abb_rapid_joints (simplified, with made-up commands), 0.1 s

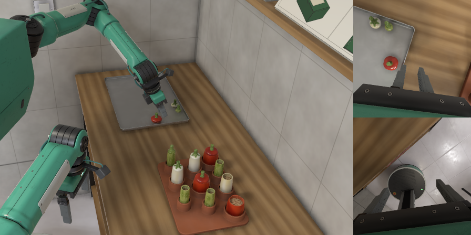R joints 71 45 -80 133 -102 97 -93, 396 -150 1040, 0 0 -100, 0 -100 0, 110. L joints 66 79 -90 118 -127 69 85, 493 468 945, 28 21 -94, 60 -80 0, 28. Torso joints 742. Base. Camera 767 -844 1854, -13 81 -57, 98 19 5
T_ROB_R: MoveAbsJ [71.5,44.7,-79.9,133.5,-101.8,96.6,-93.0], v10, fine, tool0;
T_ROB_R: g_MoveTo 110.0;
T_ROB_L: MoveAbsJ [65.7,79.3,-89.6,118.1,-127.4,68.6,85.4], v10, fine, tool0;
T_ROB_L: g_MoveTo 27.9;
Set_torso [741.9];
Set_base [0.0,0.0,0.0];

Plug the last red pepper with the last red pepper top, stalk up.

T_ROB_R: MoveAbsJ [71.4,44.7,-80.0,133.4,-101.8,96.6,-93.2], v10, fine, tool0;
T_ROB_L: MoveAbsJ [63.0,85.3,-90.3,118.5,-128.7,62.6,81.6], v400, fine, tool0;
Set_base [-0.1,0.0,0.0];
